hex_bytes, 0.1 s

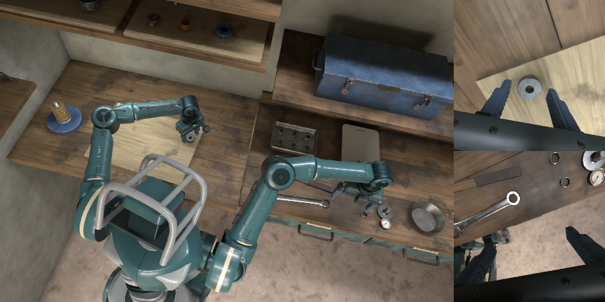R 510 1023 428, 0 100 0, 94 0 -34, 110. L -61 1176 768, -1 100 0, -76 -1 -65, 56. Base. Camera 2096, 7 86 51, 100 -8 0

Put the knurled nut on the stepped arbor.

8008008008008008000007FE7FF828800800800DA3800800800
